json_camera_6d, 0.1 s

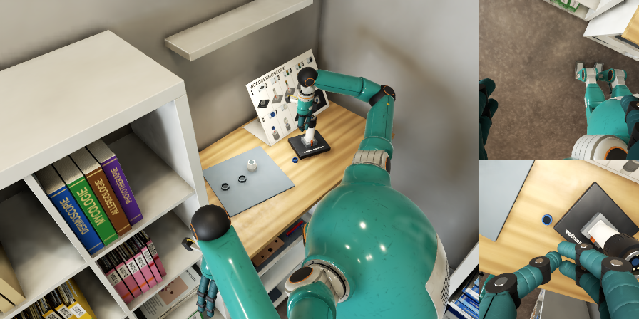R 256 -130 1426, 6 70 71, 44 -66 61, 0, tips 0 -6 146, 12 7 147, -12 7 147. L -39 281 815, 6 69 72, 48 -65 59, 126, tips 0 75 145, 12 -74 147, -12 -74 147. Base. Camera 1120, -6 -70 -71
{"right": {"position": [0.256, -0.130, 1.426], "rotation": [-0.897, -0.277, 0.345, 0.438, -0.659, 0.612], "gripper": 0.000, "thumb": [0.000, -0.006, 0.146], "index": [0.012, 0.007, 0.147], "middle": [-0.012, 0.007, 0.147]}, "left": {"position": [-0.039, 0.281, 0.815], "rotation": [-0.876, -0.309, 0.372, 0.479, -0.653, 0.587], "gripper": 0.126, "thumb": [0.000, 0.075, 0.145], "index": [0.012, -0.074, 0.147], "middle": [-0.012, -0.074, 0.147]}, "base": [0.000, 0.000, 0.000]}

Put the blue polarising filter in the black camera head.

{"right": {"position": [0.256, -0.129, 1.426], "rotation": [-0.906, -0.262, 0.331, 0.419, -0.664, 0.619], "gripper": 0.000, "thumb": [0.000, -0.006, 0.145], "index": [0.012, 0.007, 0.146], "middle": [-0.012, 0.007, 0.146]}, "left": {"position": [-0.039, 0.281, 0.815], "rotation": [-0.876, -0.309, 0.372, 0.479, -0.652, 0.587], "gripper": 0.126, "thumb": [0.000, 0.075, 0.145], "index": [0.012, -0.074, 0.147], "middle": [-0.012, -0.074, 0.147]}, "base": [0.000, 0.000, 0.000]}
